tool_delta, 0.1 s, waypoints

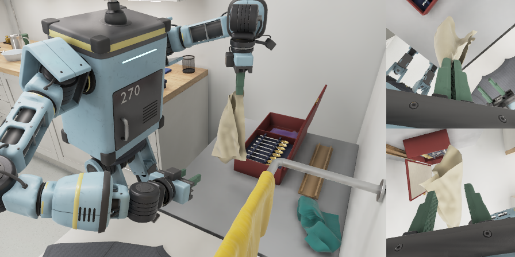R -23 541 658, 49 32 81, -86 1 52, 40. L 132 350 825, 0 100 1, -1 1 -100, 2. Base. Camera 750, -1 50 86, 100 2 0

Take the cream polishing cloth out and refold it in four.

R500500500500501500500 L501498500500500520498 B500500500
